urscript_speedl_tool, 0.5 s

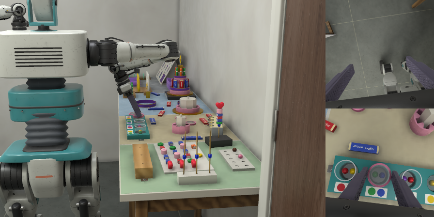R -123 488 1858, 40 91 5, 12 0 -99, 59. L -672 244 1826, 0 100 0, 99 0 12, 128. Base. Camera 556, 0 24 97, 100 0 0

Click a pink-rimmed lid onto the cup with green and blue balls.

speedl(in_tool([-0.009, 0.000, 0.032, 0.00, 0.00, 0.00]), a=5) # right
rq_move(150) # right
speedl(in_tool([0.000, 0.000, 0.000, 0.00, 0.00, 0.00]), a=5) # left
rq_move(0) # left
set_base([0.000, 0.000, 0.000])
